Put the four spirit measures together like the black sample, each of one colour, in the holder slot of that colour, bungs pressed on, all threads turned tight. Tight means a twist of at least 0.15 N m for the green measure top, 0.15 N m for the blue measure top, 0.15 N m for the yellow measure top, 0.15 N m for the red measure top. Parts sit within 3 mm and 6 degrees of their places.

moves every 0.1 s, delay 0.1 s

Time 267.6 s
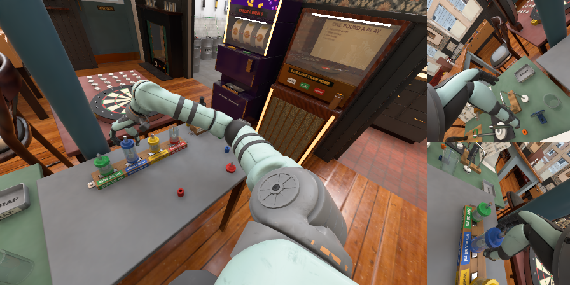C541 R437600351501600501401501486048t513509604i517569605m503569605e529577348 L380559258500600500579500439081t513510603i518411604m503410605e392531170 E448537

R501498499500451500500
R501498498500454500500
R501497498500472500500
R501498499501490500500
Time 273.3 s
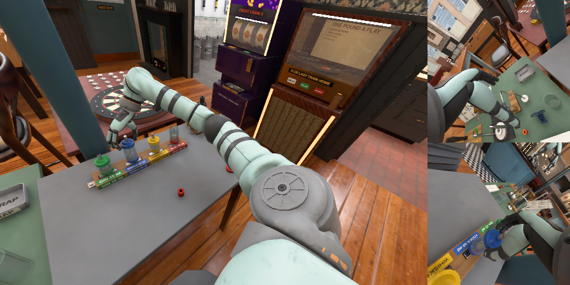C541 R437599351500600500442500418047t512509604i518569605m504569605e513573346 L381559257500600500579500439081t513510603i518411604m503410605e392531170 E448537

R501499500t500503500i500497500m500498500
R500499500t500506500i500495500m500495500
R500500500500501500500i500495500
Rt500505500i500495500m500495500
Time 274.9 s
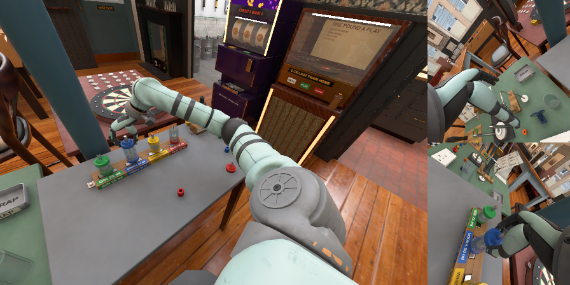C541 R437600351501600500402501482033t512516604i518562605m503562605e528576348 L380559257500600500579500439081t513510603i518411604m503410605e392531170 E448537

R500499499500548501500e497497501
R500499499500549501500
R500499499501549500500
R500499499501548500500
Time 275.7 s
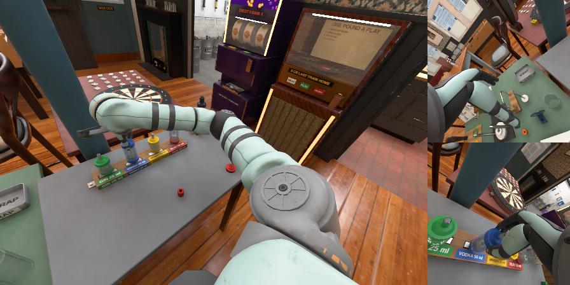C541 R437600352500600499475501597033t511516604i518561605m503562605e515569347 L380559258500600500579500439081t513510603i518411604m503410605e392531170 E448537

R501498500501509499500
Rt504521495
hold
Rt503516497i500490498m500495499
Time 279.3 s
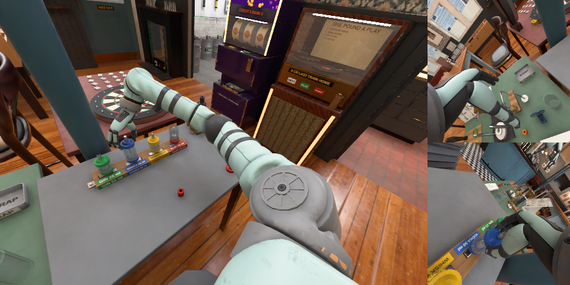C541 R437599351500600500440501420036t512514605i518563606m503562605e514573346 L381559257500600500579500439081t513510603i518411604m503410605e392531170 E448537

R501499499500511500500t502522495i499488497m501496498
R501499499500518500500t502522495i499488497m500494499
R501499500500528500500i500487497m500493499
R501499500500540500500
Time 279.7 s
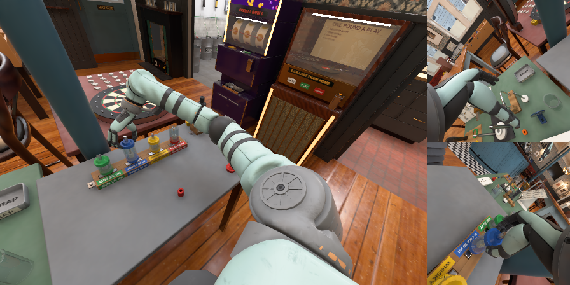C541 R437600351501600500427501431034t512516604i518562605m504563605e518575347 L381559257500600500579500439081t513510603i518411604m503410605e392531170 E448537

R501499499500547501500t503521495e527505503
R501499499501548501500i499487497
R501499499501548500500e512498502
R500499499500548500500
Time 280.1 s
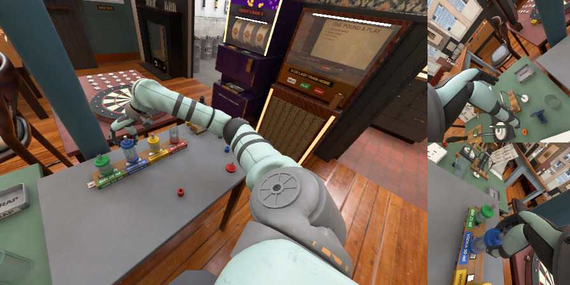C541 R437600351501600500400501491033t512516604i518562605m504562605e529576348 L381559257500600500579500439081t513510603i518411604m503410605e392531170 E448537

R500499499500548501500
R501499499501548500500
R501499499501548500500
R500499500501549500500
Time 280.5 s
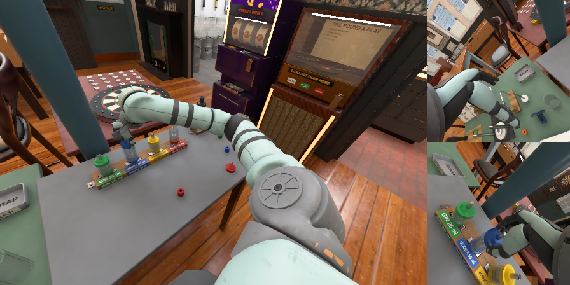C541 R437600351501600500420501560033t511516604i518562605m503562605e527572349 L380559257500600500579500439081t513510603i518411604m503410605e392531170 E448537

R500499499500549499500
R500499499501549499500
R500498500502537499500
R501498500501517499500t505521495m500493498
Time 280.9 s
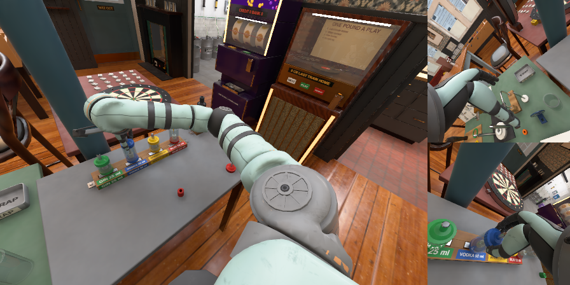C541 R437600351500600499483501599033t511516604i518562605m503562605e513566347 L380559257500600500579500439081t513510603i518411604m503410605e392531170 E448537

hold
hold
hold
R500499499500499500500t501511498i500493499m500497499
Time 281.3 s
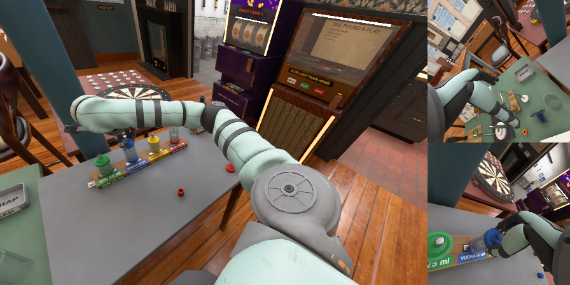C541 R437600351500600500498500600033t513516604i518562605m503562605e510563347 L381559257500600500579500439081t513510603i518411604m503410605e392531170 E448537

R500499499500498500500t499500500i500499500m500501500
R501499499500497500500t499499500i500501500e501507499
R501499499501495500500t500498500i500502500m500502500e502509499
R501499499500488500500t500498500i500502500m500502500
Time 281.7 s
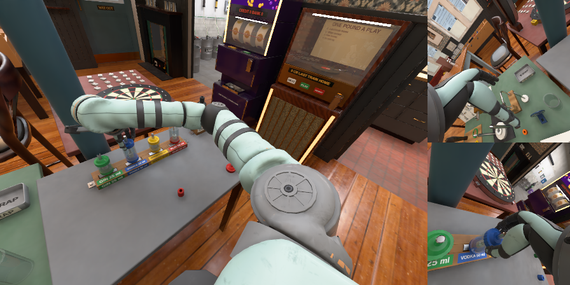C541 R437600351500600500495500600036t512514605i518563605m503563605e510565347 L381559257500600500579500439081t513510603i518411604m503410605e392531170 E448537

R501498499500479500500t500498500i500502500m500503500
R501498499500466500500t500495500i500506500m500505500
R501498499499456500500t500496500i500505500
R502498500499452501500i500503500
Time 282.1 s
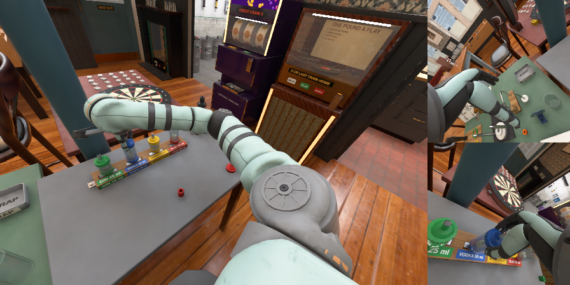C541 R437600351501600500463500593042t512512605i518566605m503566605e517570348 L381559257500600500579500439081t513510603i518411604m503410605e392531170 E448537

R502498500500450501500t500499500
R501498499500450501500
R500498499499451501500
R501499500499451500500e501508498
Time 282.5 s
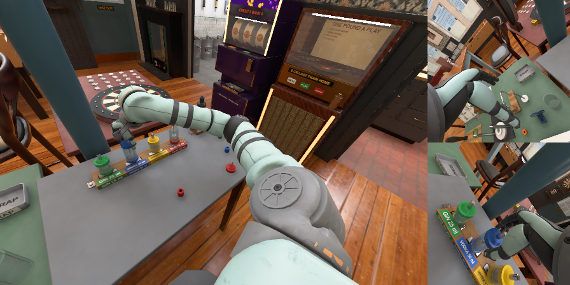C541 R437600351501600501409501542048t512509605i518569605m503569605e529574349 L380559257500600500579500439081t513510603i518411604m503410605e392531170 E448537

R501499500499450500500
R500498499499450500500
R500498499499451500500
R501498498499451500500
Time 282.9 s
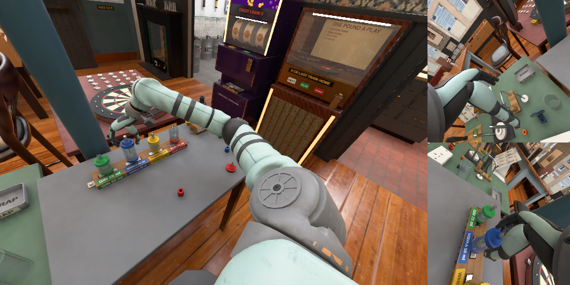C541 R437599351501600500405501468048t512509605i518569605m503569605e526576348 L381559257500600500579500439081t513510603i518411604m503410605e392531170 E448537

R501498498500454501500
R500498499500471501500
R501498499
R502498499501499499500
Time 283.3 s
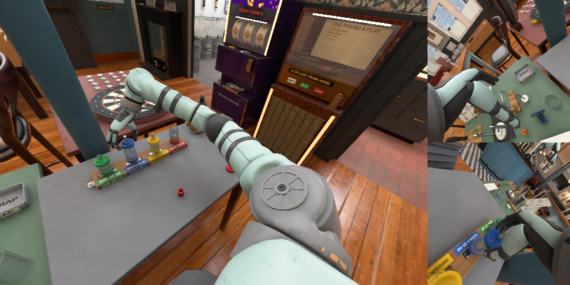C541 R437599351500600499442499419048t512509605i518569605m503569605e514573346 L381559257500600500579500439081t513510603i518411604m503410605e392531170 E448537

hold
Rt500503500i500497500m501497500
Rt500505500i500495500m501495500
R500499499500501500500
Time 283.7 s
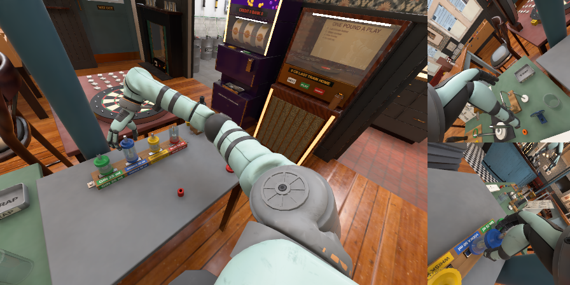C541 R437599351500600500443500418047t512509605i518569605m503569605e514572346 L381559257500600500579500439081t513510603i518411604m503410605e392531170 E448537

Rt500505500i500495500m500495500
R501499499501501500500t500504500i500495500m500495500
R502499499501502500500t500499500i500495500m500495500
R502499499500503500500t501500500i500499500m499500500
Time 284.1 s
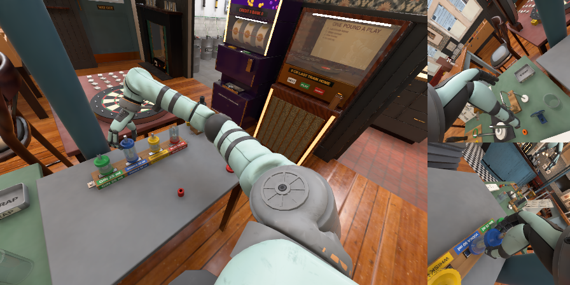C541 R437599351500600501441501419037t512514605i518564606m504563605e514572346 L381559257500600500579500439081t513510603i518411604m503410605e392531170 E448537

R501499500500505500500t501509499i499496499m500499499
R501499500500507500500t502518497i499492498m500497499
R501498499500514500500t502523495i499488497m500494498
R501498500500523501500t502521495i500487497m500493498e515509501
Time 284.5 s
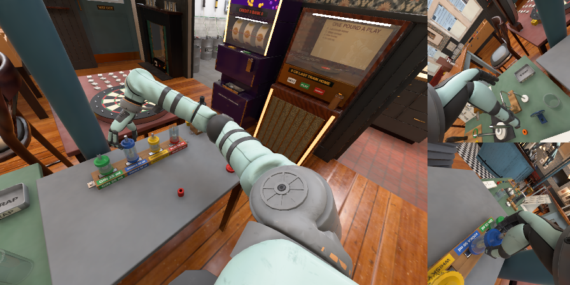C541 R437600351501600501436501424035t512515605i518562605m504562605e516573346 L381559257500600500579500439081t513510603i518411604m503410605e392531170 E448537

R501499499501534501500t502521495i500486497m500491498
R501499499501544500500
R501498499500547501500m500492498
R501498499500548501500e516499503
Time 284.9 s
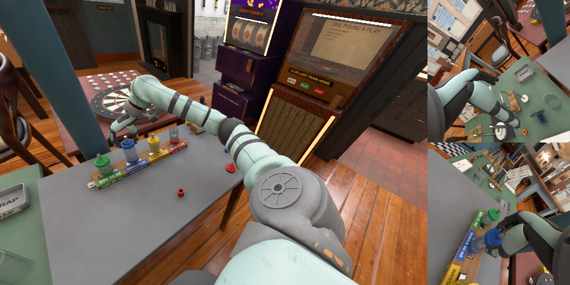C541 R437600351501600501407502464034t512516604i518562605m503561605e526576348 L381559257500600500579500439081t513510603i518411604m503410605e392531170 E448537

R500499499500548501500
R500499499500547501500
R501498499501547500500
R501499499501548500500
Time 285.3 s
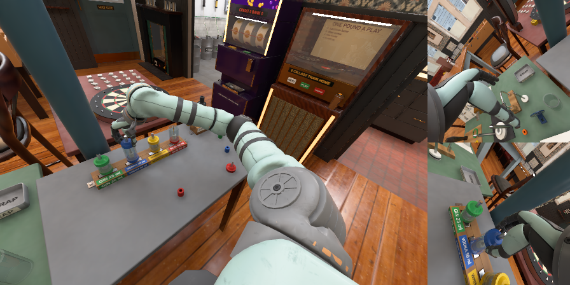C541 R437600351501600500407500536034t512516605i518562605m503561605e530573349 L381559257500600500579500439081t513510603i518411604m503410605e392531170 E448537

R500499499501549500500e470496496
R500499499500549500500
R500499499501548500500
R501498500501544499500
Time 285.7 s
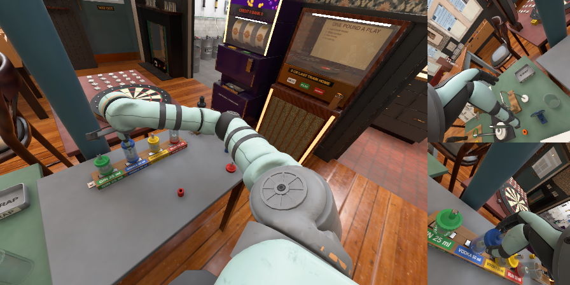C541 R437600351500600500456500590034t512516605i518562605m503561605e519571348 L380559258500600500579500439081t513510603i518411604m503410605e392531170 E448537

R501498500501527499500
R501498500501510499500
hold
hold
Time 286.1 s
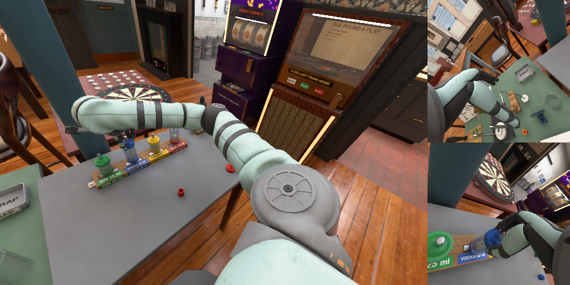C541 R437600352500600501497499600034t512516604i518562605m503561605e510565347 L381559257500600500579500439081t513510603i518411604m503410605e392531170 E448537

R501498499500498500500t502516497i499490498m500494499
R501498499500497500500t501505499i500497499m500498499
R501498499500497500500t500499500i500501500m500501500
R501498499500495500500t500499500m500501500
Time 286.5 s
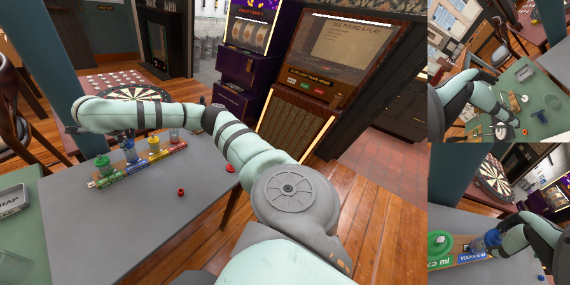C541 R437600351500600501495499600034t512515605i518562605m503562605e510565346 L381559257500600500579500439081t513510603i518411604m503410605e392531170 E448537

R501498499500488500500t500498500i500502500m500502500
R501498499500479500500t500498500i500502500m500503500
R501498499500467500500t500495500i500506500m500506500
R502498499500456500500t500496500
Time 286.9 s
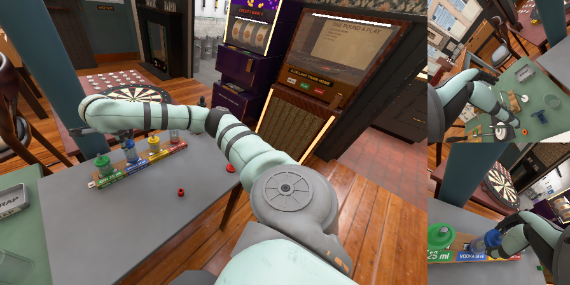C541 R437600351500600500476500597039t512513605i518565605m503564605e514568347 L381559257500600500579500439081t513510603i518411604m503410605e392531170 E448537

R502499500500451500500
R501499500500451500500t501499500i500501500
R501498499499451500500
R501498499499451500500
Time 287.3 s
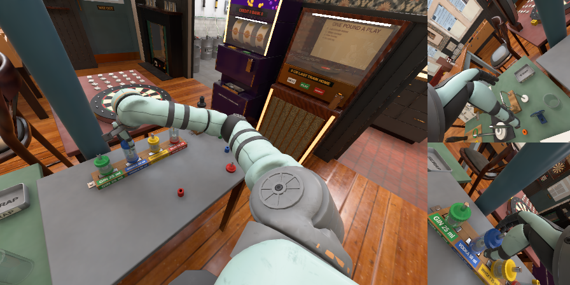C541 R437600351501600501419500558048t512509605i518569605m503569605e527573349 L381559257500600500579500439081t513510603i518411604m503410605e392531170 E448537

R500498500499451500500t500501500e501508498
R501499500499451500500
R501499499499451500500
R500498499499451500500
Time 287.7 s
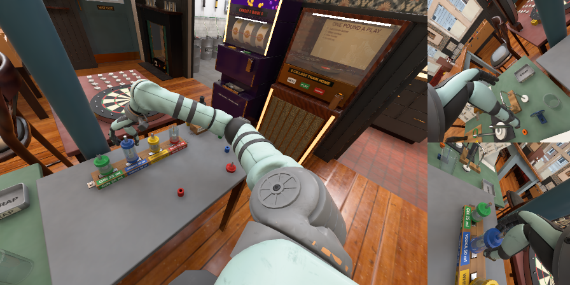C541 R437600351501600501401501487047t513509605i518569605m503569605e529576348 L381559257500600500579500439081t513510603i518411604m503410605e392531170 E448537

R500498499499451500500
R501498498500454500500
R501498498500472500500
R501498499500490500500
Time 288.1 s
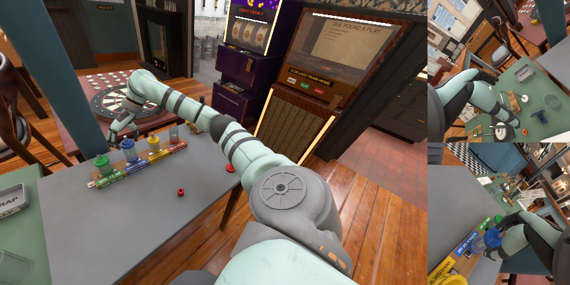C541 R437599351500600500436500423047t513510605i518569605m503569605e516573346 L381559257500600500579500439081t513510603i518411604m503410605e392531170 E448537

hold
hold
hold
hold
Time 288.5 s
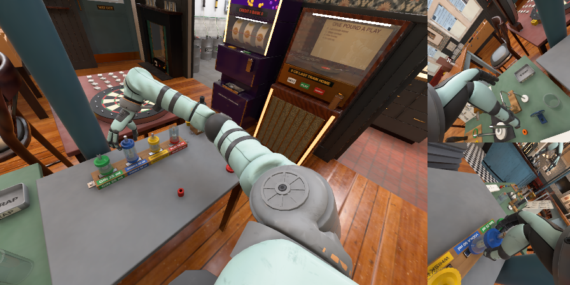C541 R437599351500600500443500418047t513510605i518569605m503569605e514572346 L381559257500600500579500439081t513510603i518411604m503410605e392531170 E448537

R500499498501501499500t500505500i500495500m500495500
hold
R501498499500501500500i500495500m500495500
R501498499500502500500t500504500i500495500m500495500
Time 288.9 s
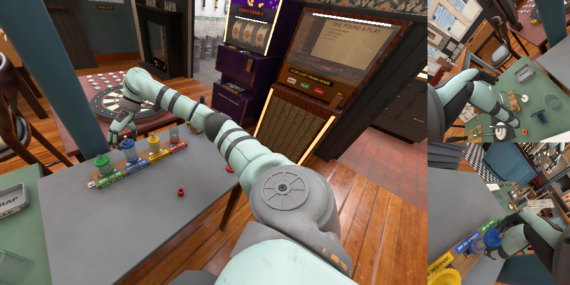C541 R437600351501600501442501419041t513513605i518566605m503566605e514572346 L381559257500600500579500439081t513510603i518411604m503410605e392531170 E448537

R501499499500502500500t500501500i500495500m500495500
R501499499500502500500t500499500i499500500m500495500
R501499499500504500500t500504499i500498499m500499499
R501499500500507501500t501513498i500493499m500498499
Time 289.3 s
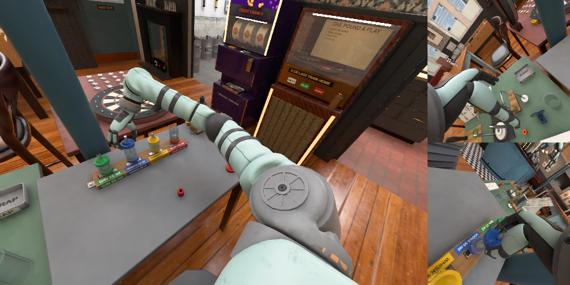C541 R437599351501600501440501420037t513513605i518563606m503561606e514572346 L381559257500600500579500439081t513510603i518411604m503410605e392531170 E448537

R501499500500515501500t502521495i500488497m500496498
R501499499500523500500t502522495i499487497m500494498e516509501
R502499499500534500500i499486497m501492498
R501499500501544500500
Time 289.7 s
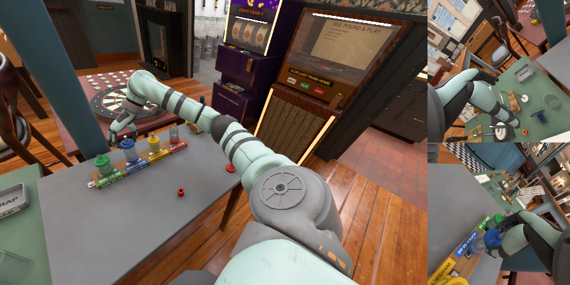C541 R437600351501600501423501436034t512515604i518562605m503561605e520574347 L381559257500600500579500439081t513510603i518411604m503410605e392531170 E448537

R501499499501547501500e524502503
R501499499500548501500m500493498
R501499499500548501500
R500499499501548501500e497495501
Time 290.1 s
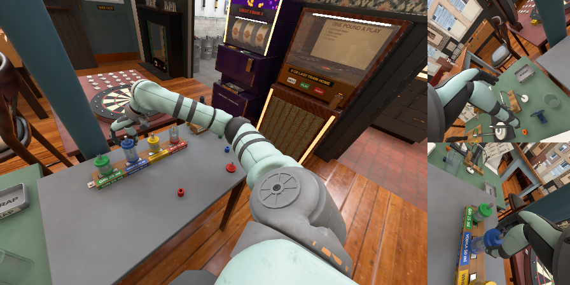C541 R437600351501600501400501501034t512515604i518561605m504561605e530575349 L381559257500600500579500439081t513510603i518411604m503410605e392531170 E448537

R500499499501548500500
R500499499500548500500
R500499499500549500500
R501499499501549500500
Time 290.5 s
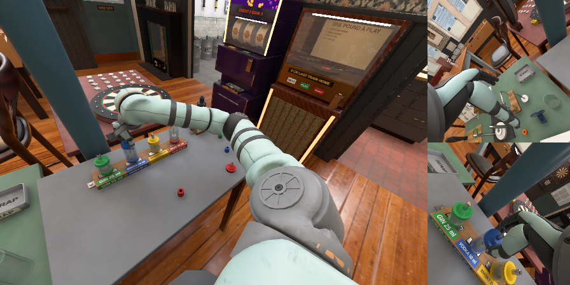C541 R437600351501600500426500568034t512515604i517561605m503561605e526572349 L380559258500600500579500439081t513510603i518411604m503410605e392531170 E448537

R501499499501548500500
R500499499501545499500
R500498499502528499500
hold
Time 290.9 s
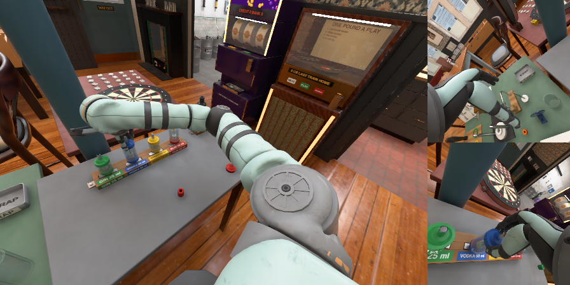C541 R437600351500600500490500599034t512515604i517561605m503561605e512565347 L380559257500600500579500439081t513510603i518411604m503410605e392531170 E448537

Rt504521495
hold
Rt503516497i500490498m500495499
Rt500505500i500497500m500498500
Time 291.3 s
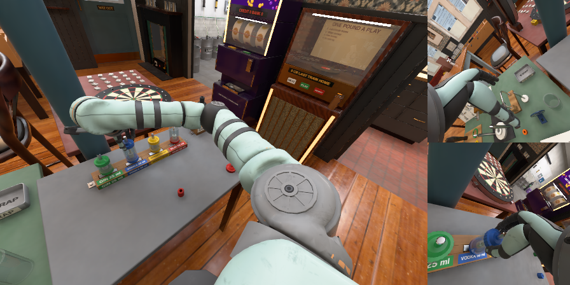C541 R437600351500600501498499600034t513515604i517561605m503561605e510563347 L381559257500600500579500439081t513510603i518411604m503410605e392531170 E448537

R501499499500498500500t499499500i500501500m500501500
R501499499500497500500t499499500i500501500m500501500
R501499500500495500500t499498500i500502500m500502500
R501499500500488500500t500498500i500502500m500502500
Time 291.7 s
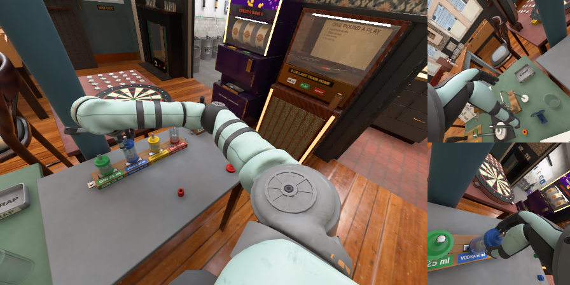C541 R437600351500600501495499600037t512513604i518563605m503562605e510564347 L381559257500600500579500439081t513510603i518411604m503410605e392531170 E448537

R501498499500479500500t500495500i500505500m500506500
R501498498499466499500t500496500i500506500
R501498499499456499500t500498500i500504500
R502498500500452500500
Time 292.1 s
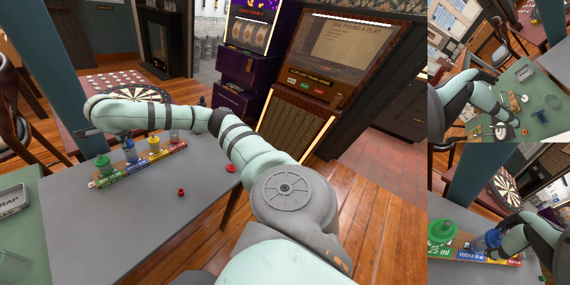C541 R437600351501600500463500593045t512510605i518568605m503567605e517569348 L381559257500600500579500439081t513510603i518411604m503410605e392531170 E448537

R502498500500450501500e529513501
R501498499499450501500t501500500
R501499499499451500500
R501499500499451500500
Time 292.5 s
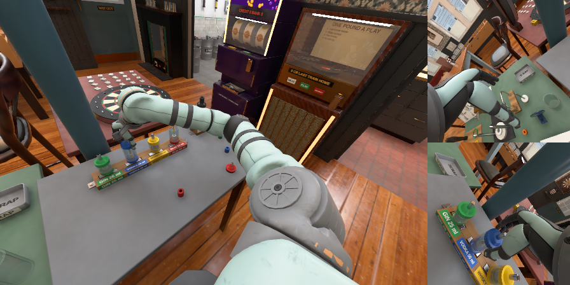C541 R437600351501600501409501542047t512509605i518569606m503569605e529574349 L380559258500600500579500439081t513510603i518411604m503410605e392531170 E448537

R500498500499451500500e491507497
R500498499499451500500
R501499499499450500500
R501498499499450500500
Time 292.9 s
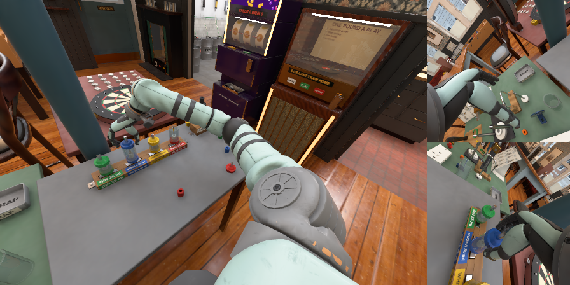C541 R437600351501600501405501469047t513509604i518569606m503569605e527576348 L380559258500600500579500439081t513510603i518411604m503410605e392531170 E448537

R500498498500454500500
R500498498500472500500
R501498499500491499500
R502498499
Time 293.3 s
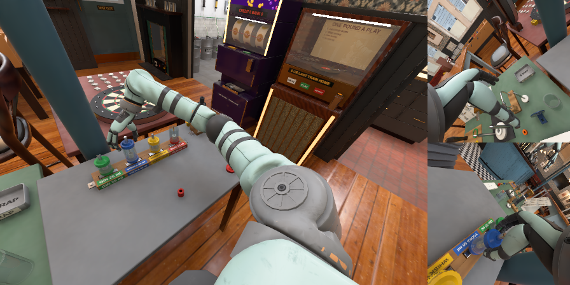C541 R437600351500600500441500419047t513509604i518569606m503569605e515573346 L381559257500600500579500439081t513510603i518411604m503410605e392531170 E448537

R502498499501500500500
hold
Rt500503500i500498500m500497500
Rt500505500i500495500m500495500
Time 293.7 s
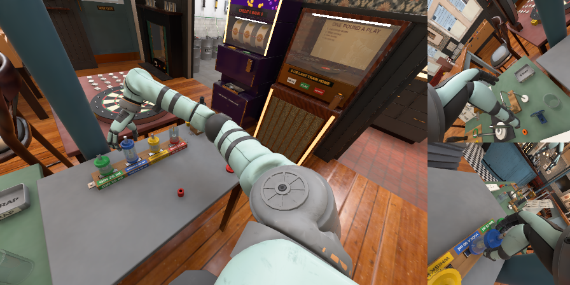C541 R437600351500600501442501419047t513509604i518569606m503569605e514572346 L380559257500600500579500439081t513510603i518411604m503410605e392531170 E448537

R500499500500501500500t500505500m500495500
Rt500505500i500495500m500495500
R501499499500501500500t500504500i500494500m500495500
R501499499500502500500t500499500i500499500m500495500
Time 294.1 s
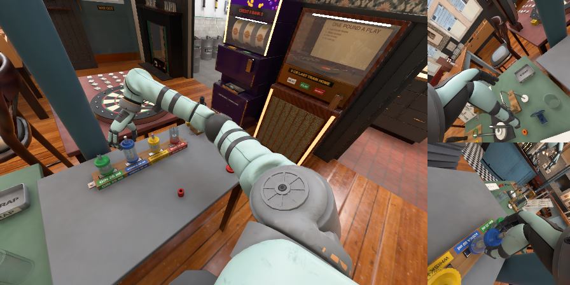C541 R437600351500600501441501419038t513514605i518565606m503563605e514572346 L381559257500600500579500439081t513510603i518411604m503410605e392531170 E448537

R501499499500503500500t500501500i500499500m500499500
R502499499500504500500t500509499i500495499m500498499
R502499500500507500500t501518497i500489498m500496499
R501499500500514501500t502522495i500486497m500494498
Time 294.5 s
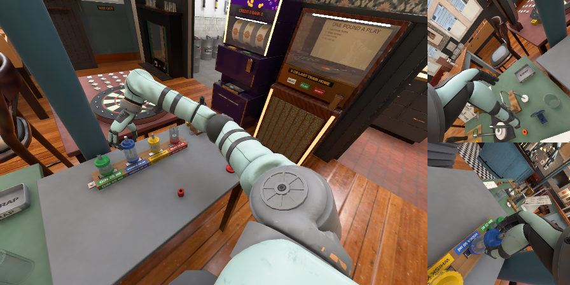C541 R437600351500600501437501423036t512514605i518563605m503562605e515573346 L380559257500600500579500439081t513510603i518411604m503410605e392531170 E448537

R501499499500523500500m500493498
R501499499500535500500t503521495i499485497m500491498e522509503
R501499500500544501500
R501499500500547501500
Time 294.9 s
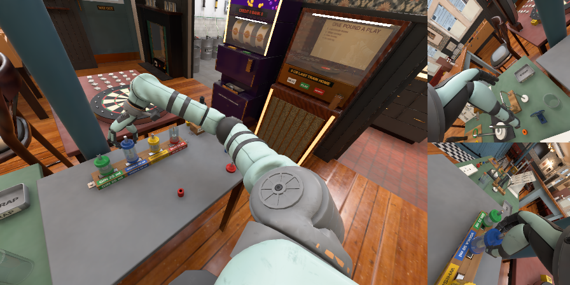C541 R437600351501600501410501457034t512516604i518562605m503561605e523575348 L381559257500600500579500439081t513510603i518411604m503410605e392531170 E448537

R501499499500547500500e516497502
R501499499500548500500
R500499499500548501500
R500499499501548501500
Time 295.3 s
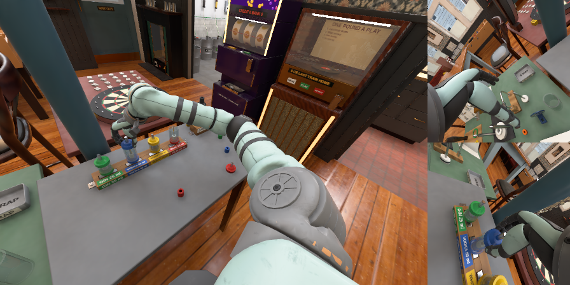C541 R437600351501600500404501528034t513515605i517562606m503561606e531574349 L380559258500600500579500439081t513510603i518411604m503410605e392531170 E448537

R500499499500548500500
R500499499500548500500e470497497
R501499499501548500500
R501499499501548499500
